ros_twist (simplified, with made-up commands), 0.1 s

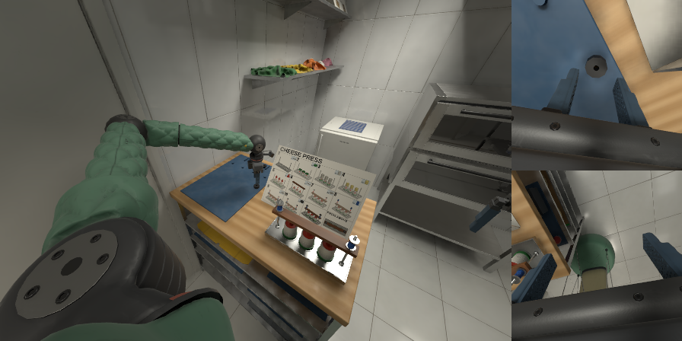R 669 -214 1200, 0 0 -100, 0 -100 0, 110. L 683 558 974, 0 0 -100, -61 -79 0, 45. Base. Head 42 34. Camera 128 62 1542, 61 55 -57, 67 -74 0

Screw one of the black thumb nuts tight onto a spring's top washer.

right_twist: {linear: {x: 0.000, y: 0.000, z: 0.000}, angular: {x: 0.00, y: 0.00, z: 0.00}}
right_gripper: {position: 0.110}
left_twist: {linear: {x: 0.000, y: 0.006, z: -0.091}, angular: {x: 0.00, y: 0.00, z: 0.00}}
left_gripper: {position: 0.045}
cmd_vel: {linear: {x: 0.000, y: 0.000}, angular: {z: 0.00}}
head: {pan: 0.00, tilt: 0.00}
